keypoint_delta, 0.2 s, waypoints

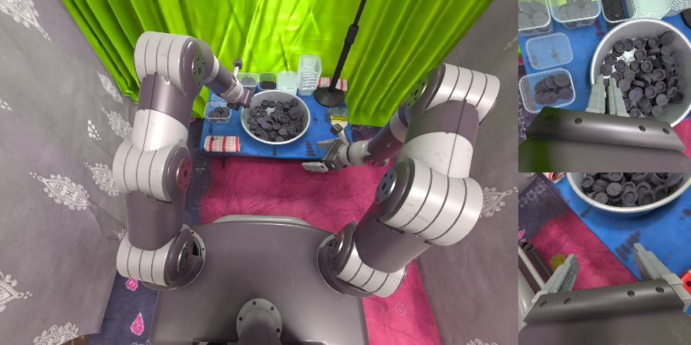R 193 679 412, -55 73 41, 58 -2 81, 94. L -51 627 607, 22 85 48, 91 -1 -41, 8. Camera 739, 0 89 45, 100 0 0

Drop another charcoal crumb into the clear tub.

R500500500500500500500500500 L519504539505486518514486515
